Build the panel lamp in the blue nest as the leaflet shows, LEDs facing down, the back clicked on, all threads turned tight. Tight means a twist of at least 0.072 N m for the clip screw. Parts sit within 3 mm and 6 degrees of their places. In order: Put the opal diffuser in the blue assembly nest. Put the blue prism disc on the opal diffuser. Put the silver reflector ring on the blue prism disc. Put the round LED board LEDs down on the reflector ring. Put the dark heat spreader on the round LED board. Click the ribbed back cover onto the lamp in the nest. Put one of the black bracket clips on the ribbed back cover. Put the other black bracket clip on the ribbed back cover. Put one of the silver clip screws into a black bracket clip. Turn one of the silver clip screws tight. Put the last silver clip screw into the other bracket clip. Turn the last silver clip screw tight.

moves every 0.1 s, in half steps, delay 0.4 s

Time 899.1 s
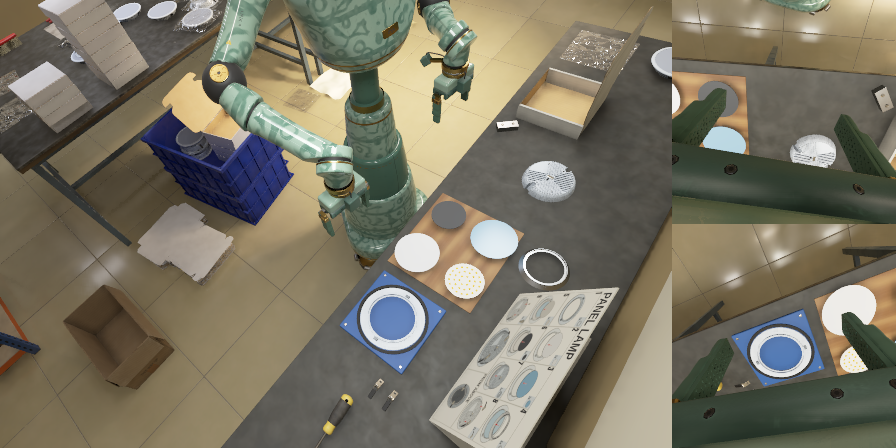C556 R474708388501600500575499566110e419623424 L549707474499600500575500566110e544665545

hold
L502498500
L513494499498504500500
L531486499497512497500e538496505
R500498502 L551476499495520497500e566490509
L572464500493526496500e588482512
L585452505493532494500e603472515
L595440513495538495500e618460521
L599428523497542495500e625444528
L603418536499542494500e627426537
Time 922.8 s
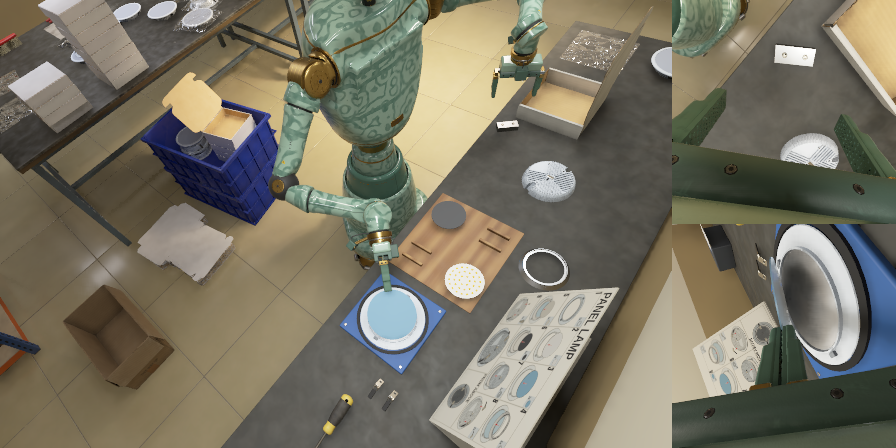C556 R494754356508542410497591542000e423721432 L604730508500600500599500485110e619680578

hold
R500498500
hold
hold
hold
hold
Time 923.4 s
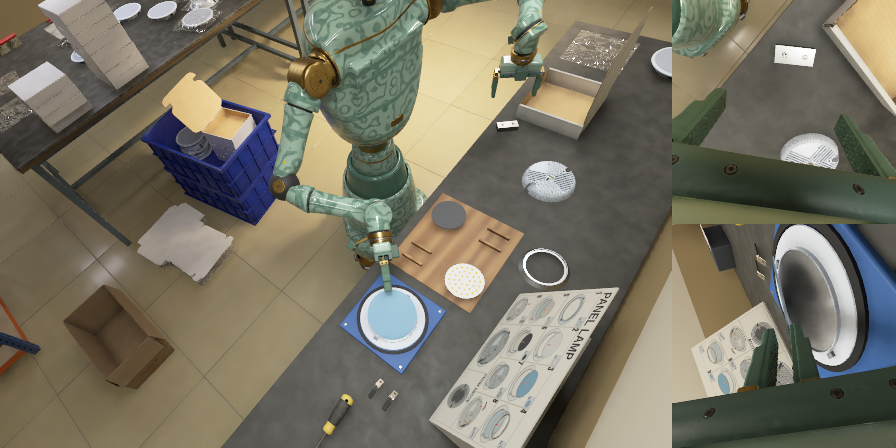C556 R494754356508542410496591542014e423721432 L604730508500600500599500485110e619680578

hold
R498506502502500498500
R497520503508500500500
R497528505512500501500e503496495
R500528502514500501500
R500526500514500501500
R500524502512500501500
R499518506
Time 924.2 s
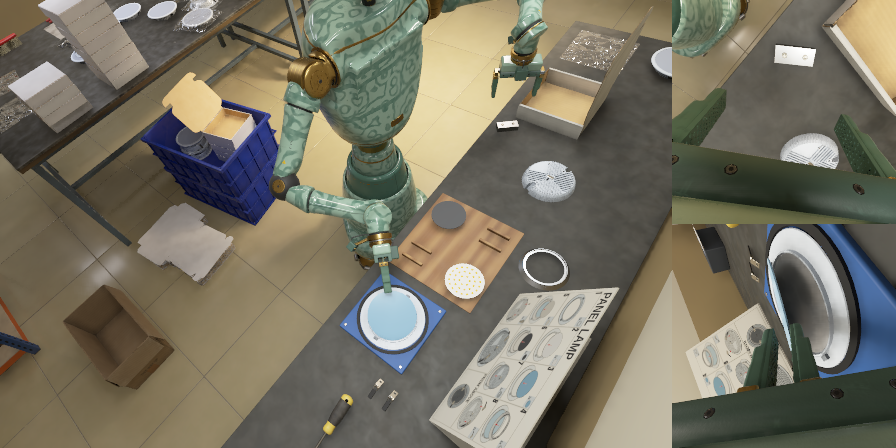C556 R494758356508547412496588547014e423721431 L604730508500600500599500485110e619680578

R498508510502500500500
R499500514
R498498516
R498486518
R497466522
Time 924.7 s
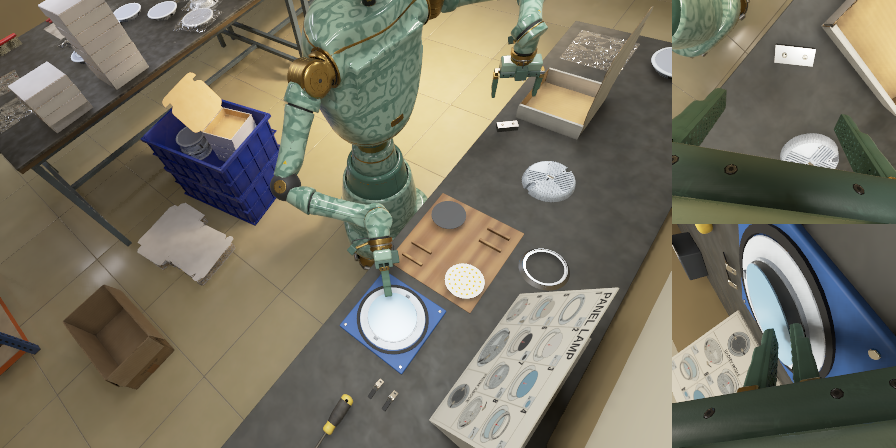C556 R494763357507554416496584554014e424721431 L604730508500600500599500485110e619680578

R499454524
R498456520
R497472514
R499488506
hold
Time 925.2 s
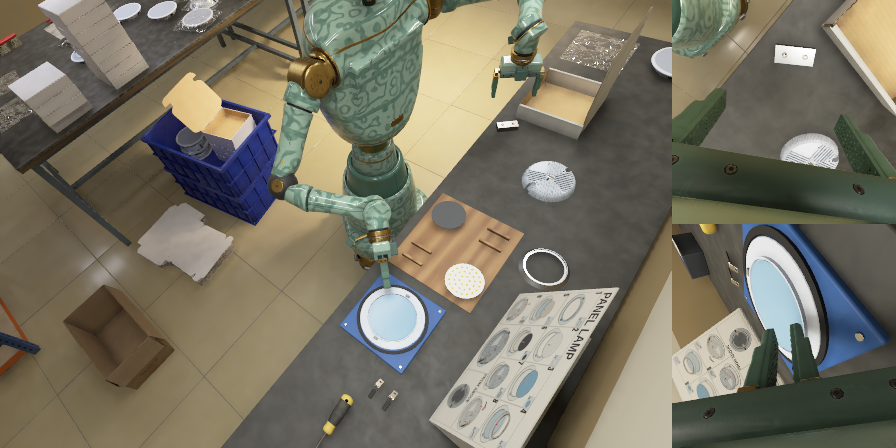C556 R494757363508554416495584554014e421720432 L604730508500600500599500485110e619680578

hold
R500498500
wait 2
R500498502
hold
R500498500
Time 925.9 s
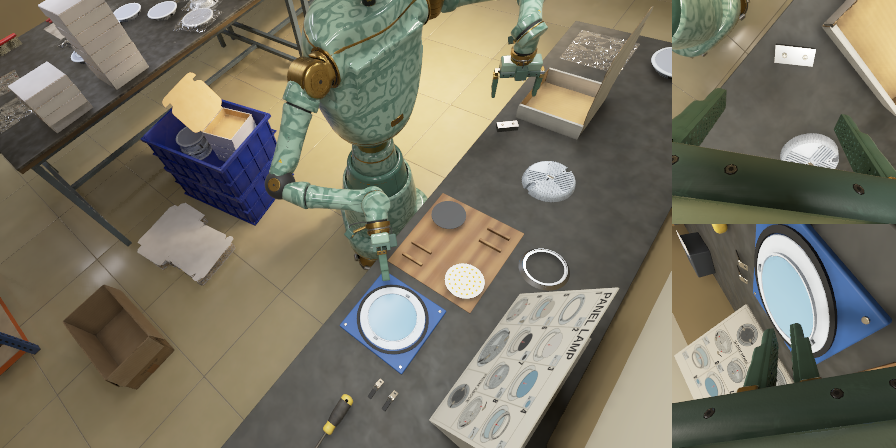C556 R493754364507554416495584554014e420720432 L604730508500600500599500485110e619680578

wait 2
R515492507508496492540
R531486515516492483540
R550482524528490476525
R568484534540486470500e515488481
R579484539548486470500e530490476
R582486543553488475500e547496476
R588486547557492482500e570500473
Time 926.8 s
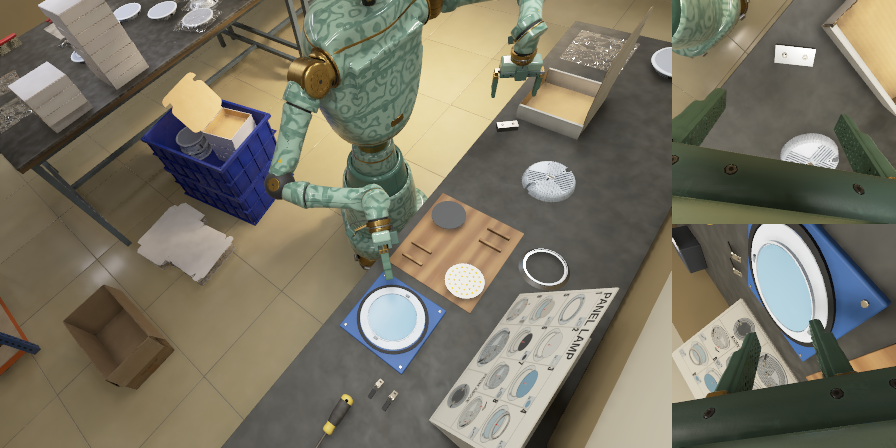C556 R497752366513558420499581559054e420719431 L604730508500600500599500485110e619680578

R589486549559494493500
R594486554558498505500
R596488557556500515500
R587488551545502520500
R571492541532502524500
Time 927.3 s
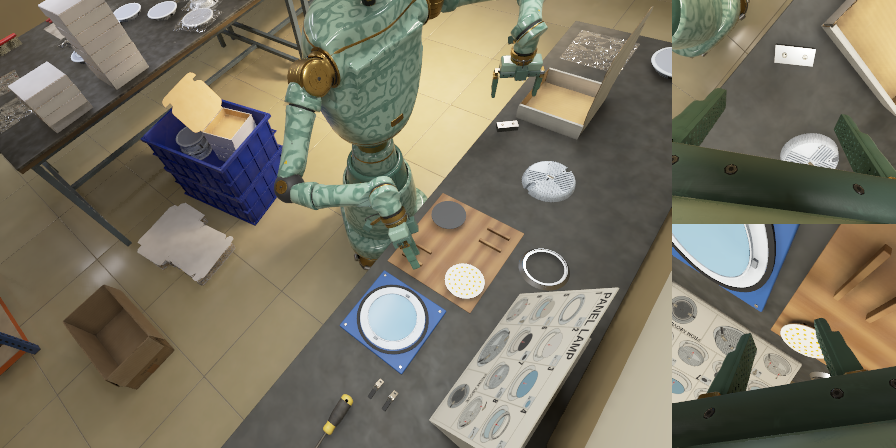C556 R521748377537583458508542590060e436718424 L604730508500600500599500485110e619679578

R551498530520502521500
R530502519511502517500
R514502509
hold
hold
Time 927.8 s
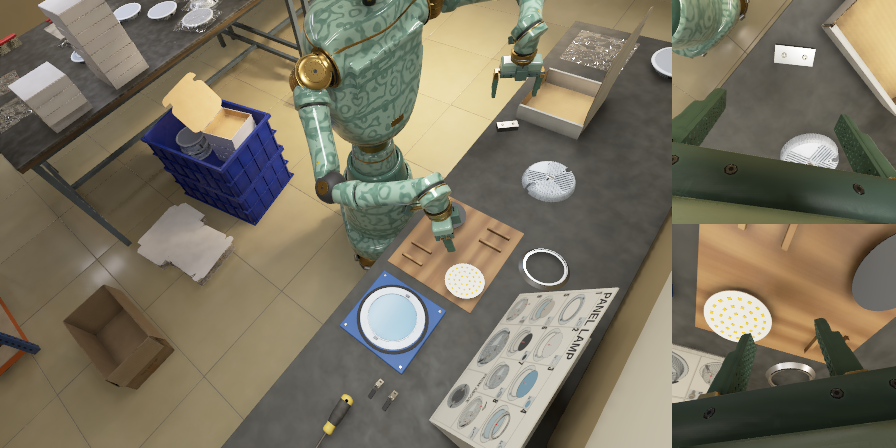C556 R542745389525597494505504600060e463712418 L604730508500600500599500485110e619679578

hold
hold
hold
hold
R498500502
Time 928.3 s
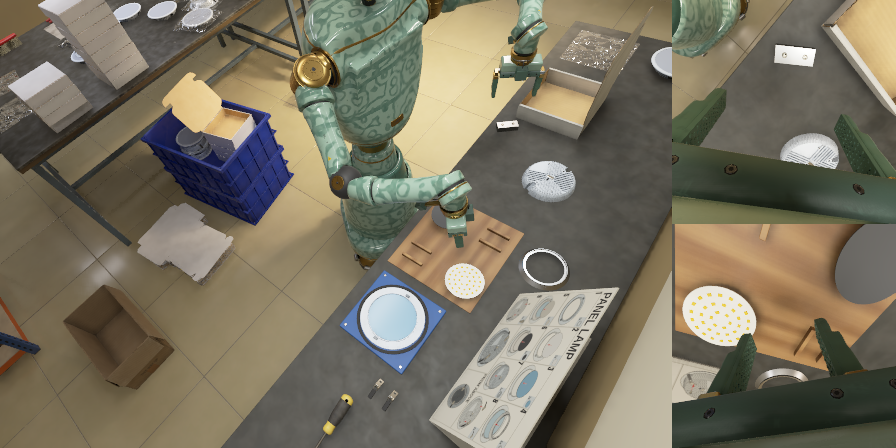C556 R546746392517598499506500600060e471709418 L604730508500600500599500485110e619679578

hold
R500500500
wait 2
B502498503
B505494509
B509490515
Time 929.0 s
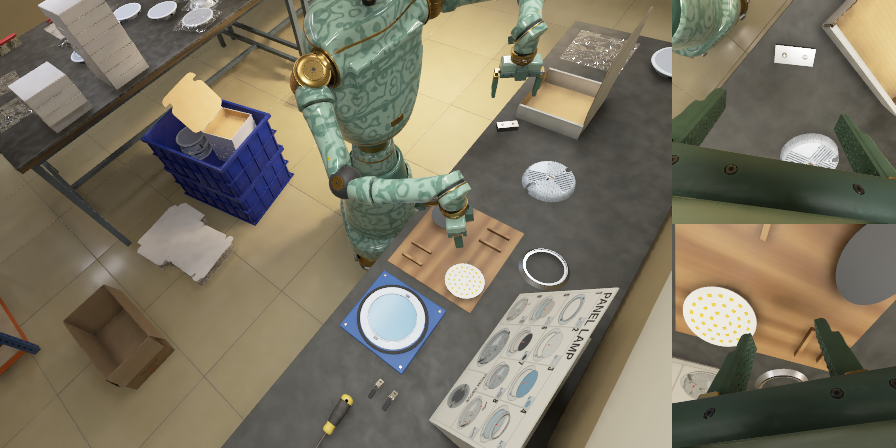C556 R546746392517598499506500600060e471709419 L604730508500600500599500485110e619679578

B513487520
B516484525
B519481530
B522478535
B524476538
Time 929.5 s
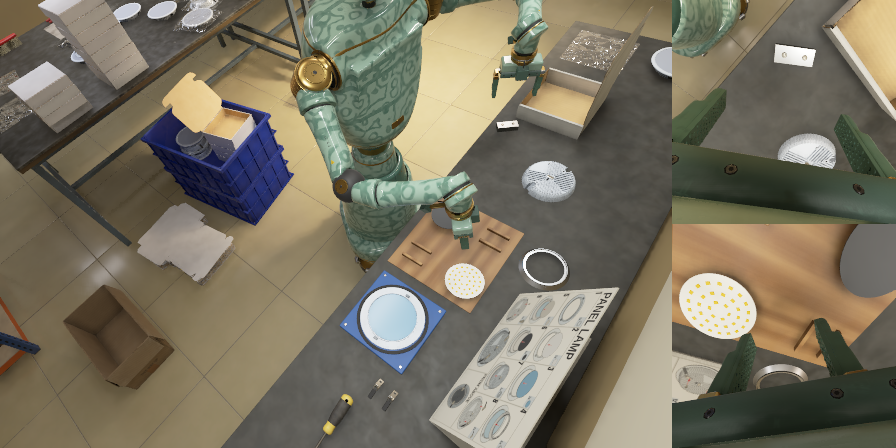C556 R552746389517598500502500600060e476709412 L605730507500600500599500489110e617679578

B526475539
B527474541
B527473542
B526474541
B525475539
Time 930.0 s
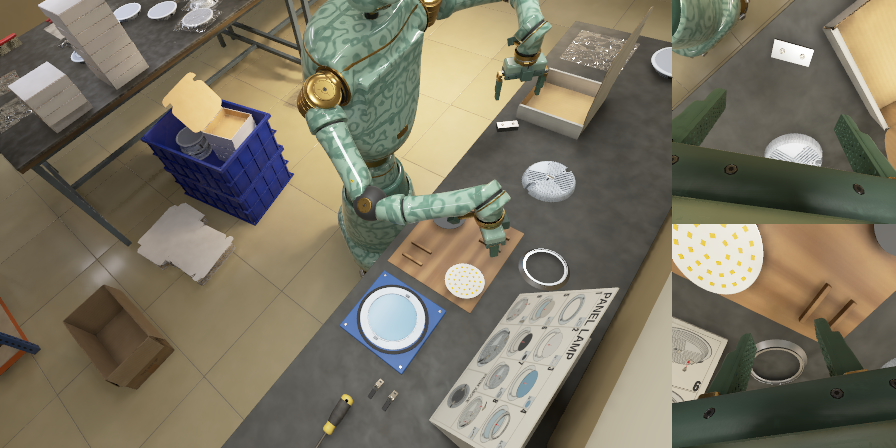C556 R570746382517598502489500599060e491709395 L607730506500600500600500502110e609679578

B524476537
B522478534
B519481530
B516484525
B512487520
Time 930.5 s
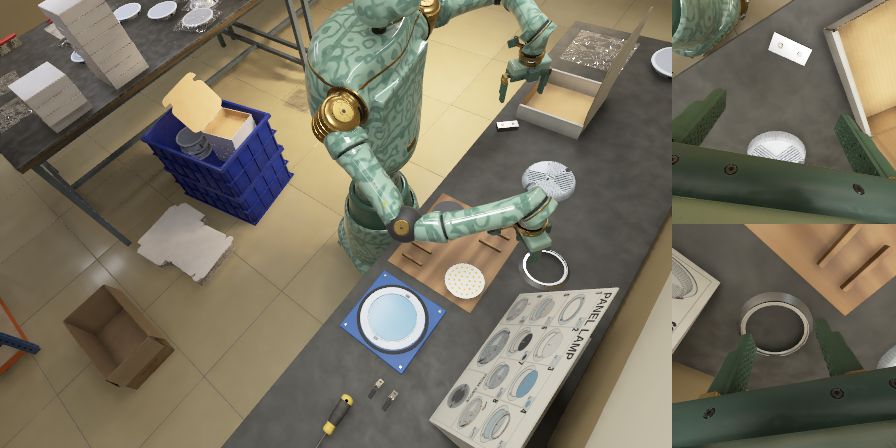C556 R590746377517598504475500597060e508709380 L609730505500600500599500516110e602679577

B508491514
B505495508
hold
hold
hold
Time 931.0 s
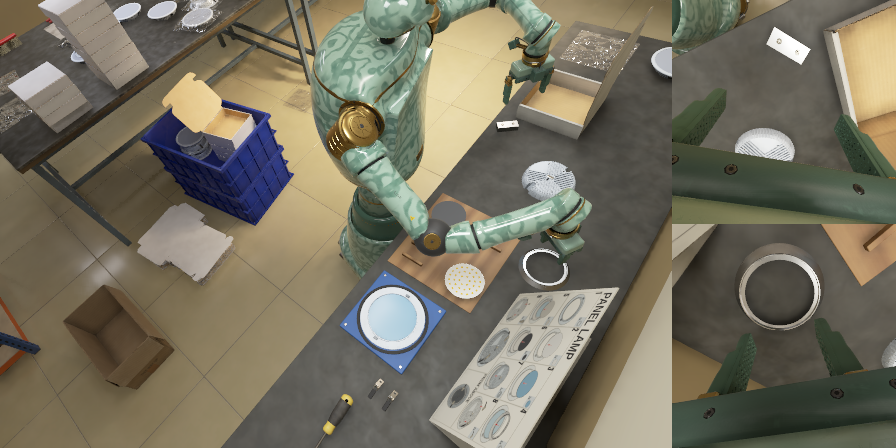C556 R604746375516598506466500594060e524709370 L611730504500600500597500526110e597679575

hold
hold
hold
R498518500
R496540499
R494562499
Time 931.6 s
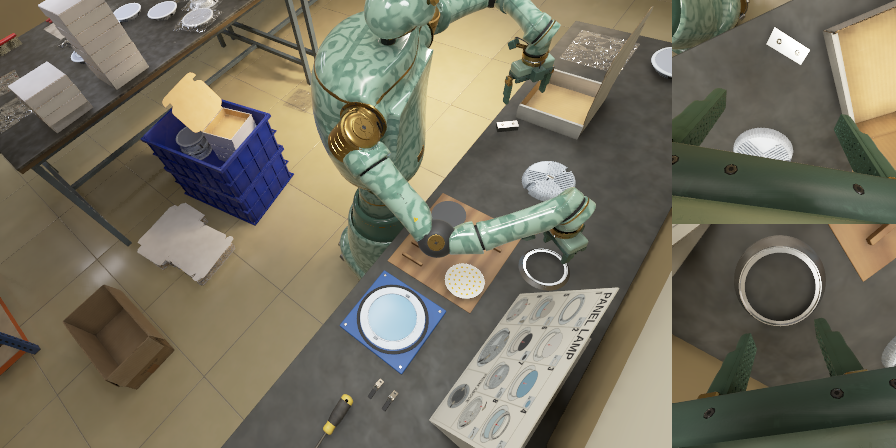C556 R605746375516598506465500594060e526709369 L611730504500600500596500526110e596679575

R494574499500502500500
R496574499
R498566500
R498548500
R498530500
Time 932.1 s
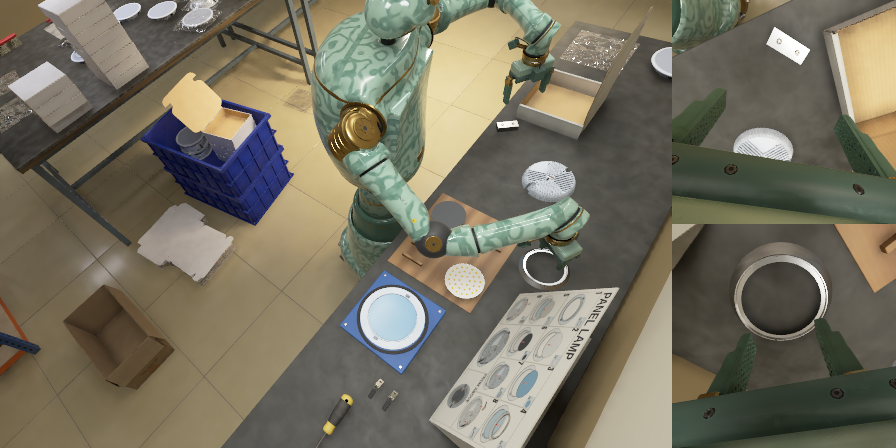C556 R605756374516599506465500594060e524712370 L611730504500600500596500526110e596679575

R498514500
hold
hold
hold
R500498500500500500535
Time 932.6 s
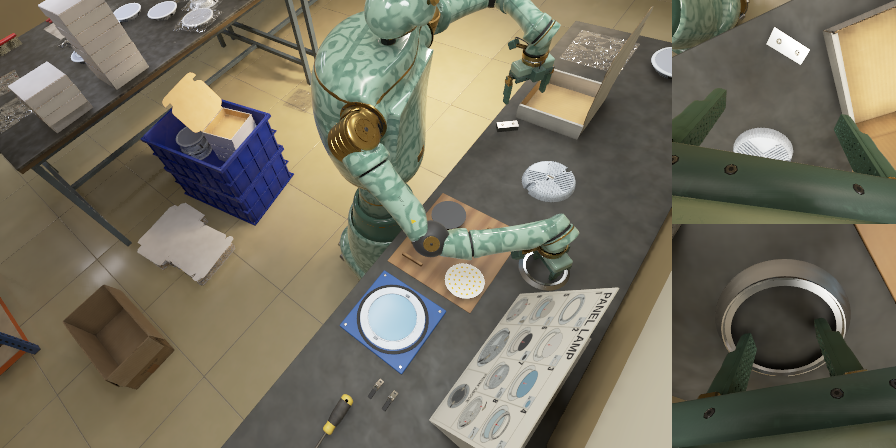C556 R604770374516599506466500594060e523717374 L611730504500600500596500526110e596679575

hold
hold
hold
hold
hold
hold
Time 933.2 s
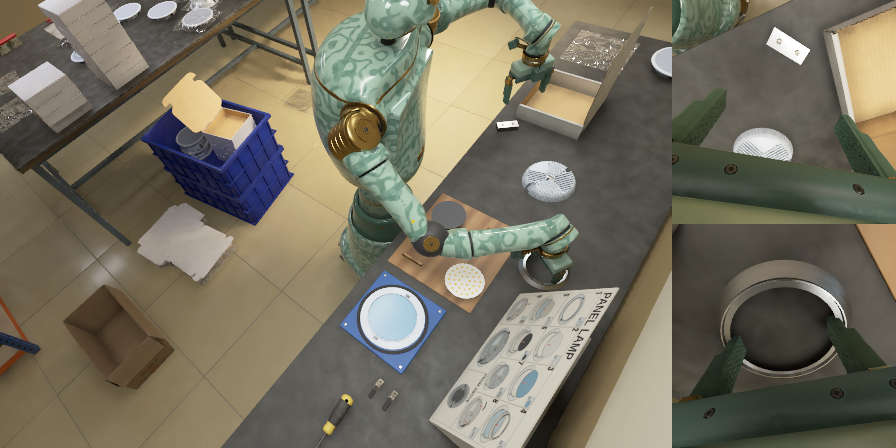C556 R605770374516599506466500594085e523718374 L611730504500600500596500526110e596679575

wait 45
R498484500
R498466500
R498444502
R490430500500498500500
R455434498500492500500
R415450495500488500500
R391462492500484502500
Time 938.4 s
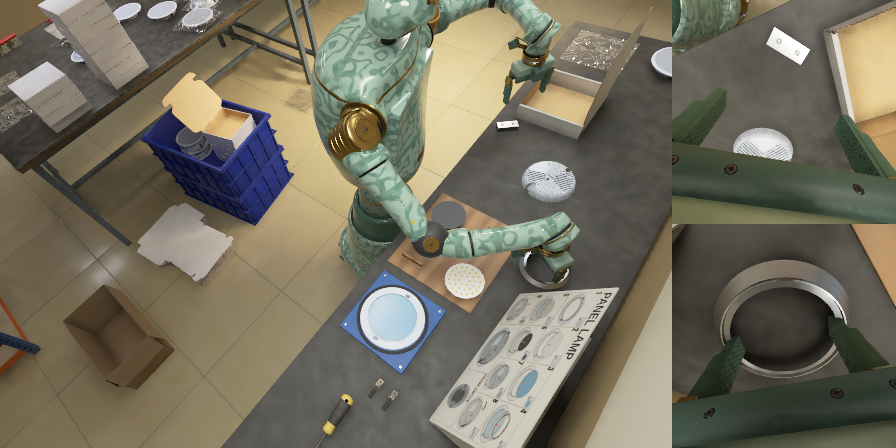C556 R604767374516598506466500594086e523717373 L611730504500600500596500526110e596679575

R385468492502482502500
R385472492503482503500
R385476492502482502500e397478458
R393482494502482502500e402476470
R409488494502486502500e415472477
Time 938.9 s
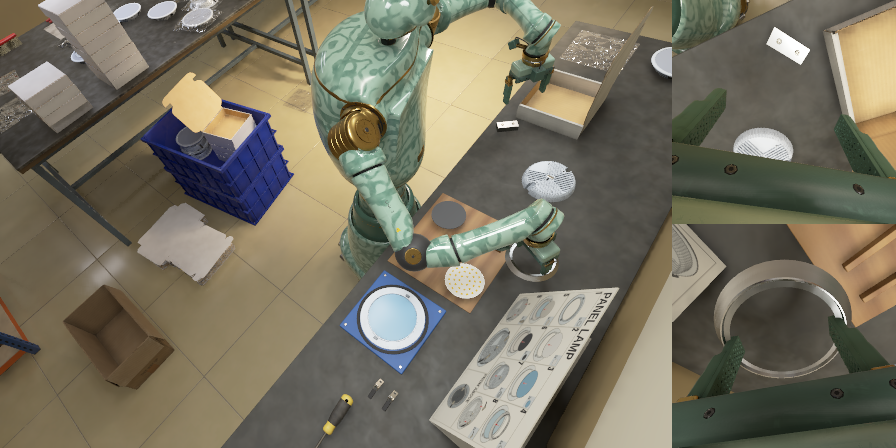C556 R589752373517598506458501591086e509714362 L611730504500600500596500526110e596679575

R433496495502490502500e438476486
R457504499502492502500
R478504499
hold
hold
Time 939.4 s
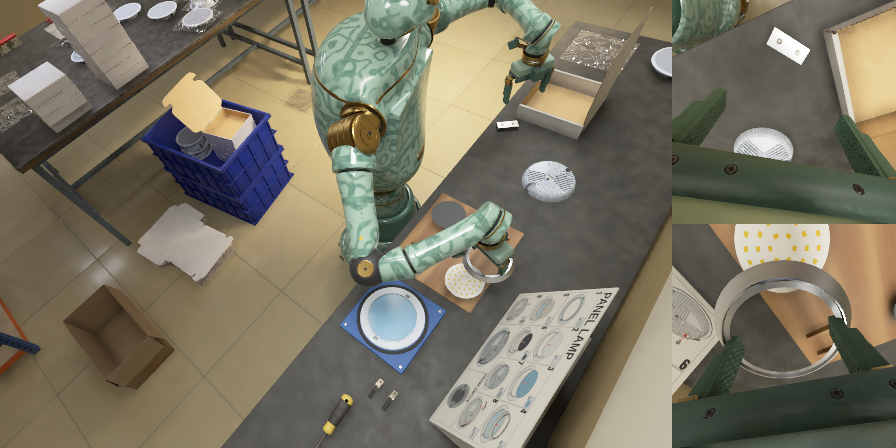C556 R560746371515598509445501584086e483708352 L611730504500600500596500526110e596679575

hold
B499498497
B496491488
B491482477
B486473466
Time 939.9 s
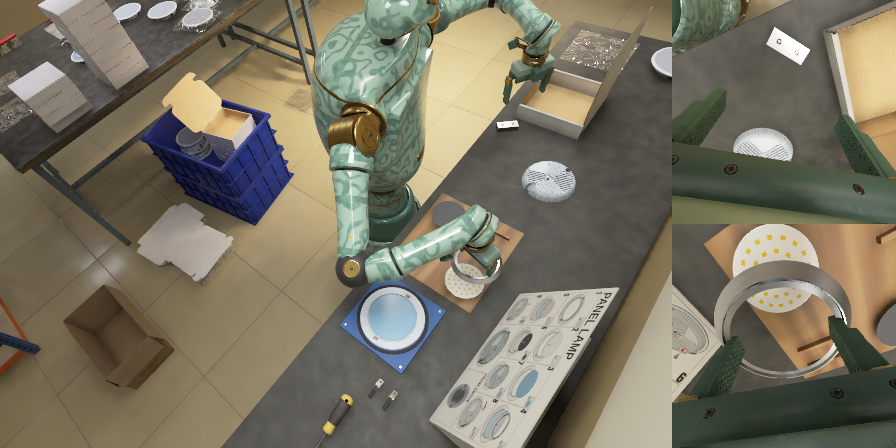C556 R554746371514598510442500582086e477706351 L611730504500600500596500526110e596679575

B483467457
B481464452
B481464452
B482465454
B484469459
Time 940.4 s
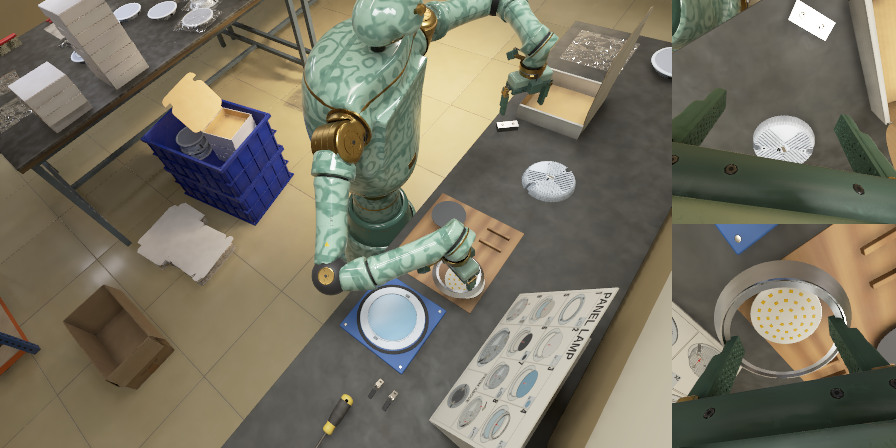C556 R537746360515599509449500586086e462706347 L605730488500600500598500518110e595679563

B487475468
B492483479
hold
hold
hold
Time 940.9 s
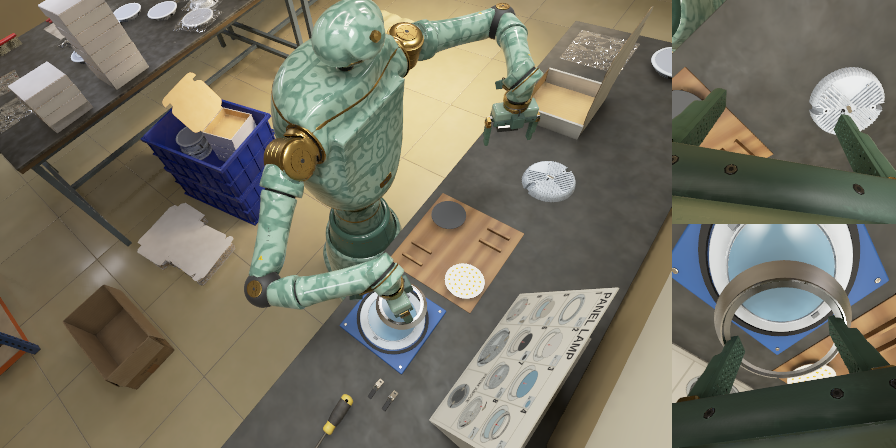C556 R499747342516598506464500593086e422706343 L587729457500600500600500502110e591679532

hold
hold
hold
hold
hold
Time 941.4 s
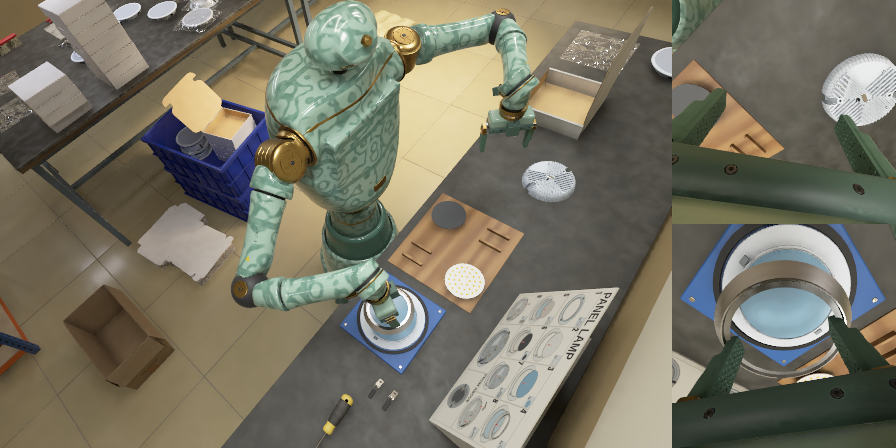C556 R494746341516599506466500594086e413706342 L585730453500600500600500499110e589679525

hold
hold
hold
hold
hold
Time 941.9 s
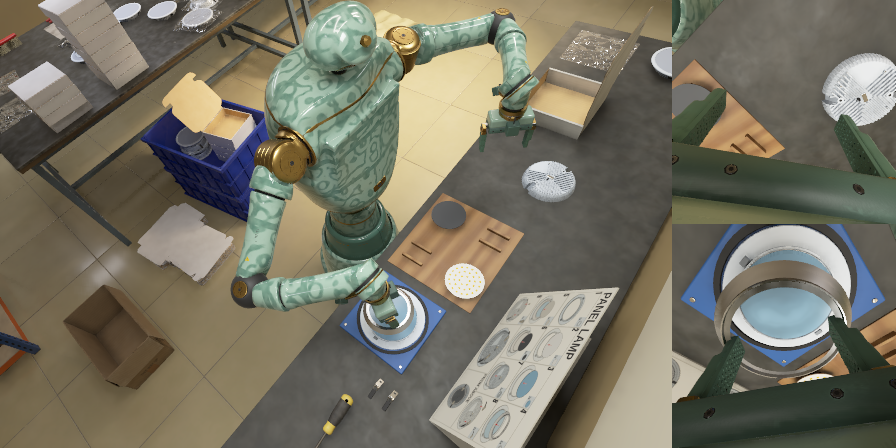C556 R494747341516598506466500594086e414706342 L585730453500600500600500499110e589679525

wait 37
R501512504
R505528507
R508542510
R510550510500498500500
R506550510
R503546505
R500540502
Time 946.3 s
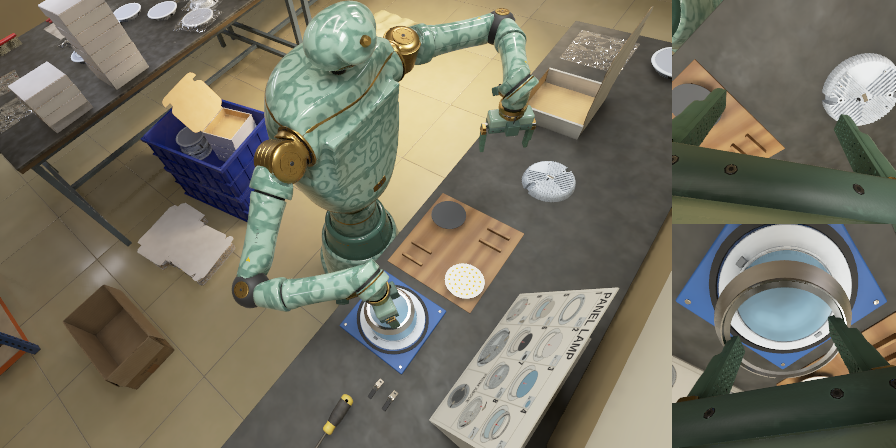C556 R494750341516598506467500594086e414708343 L585730453500600500600500499110e589679525

R500536502e500524518
R498524500
R498516500
hold
hold
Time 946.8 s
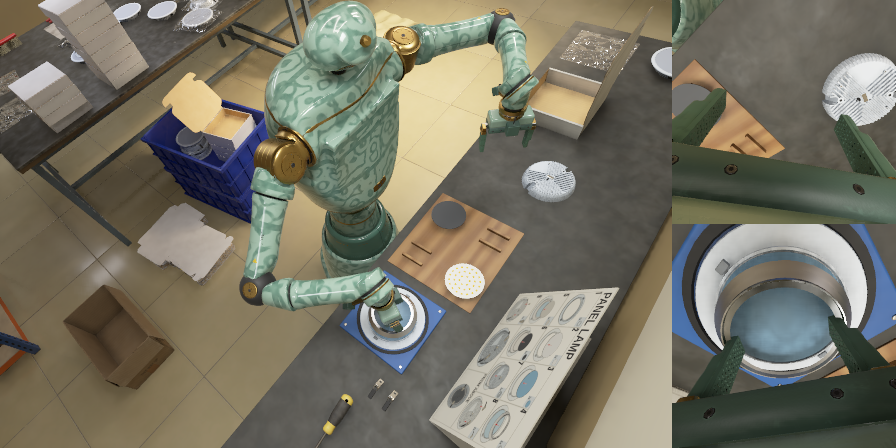C556 R496763343516599506466499594086e415715347 L585730453500600500600500499110e589679525

hold
R500502500500500500495
hold
R500500500500500500495
hold
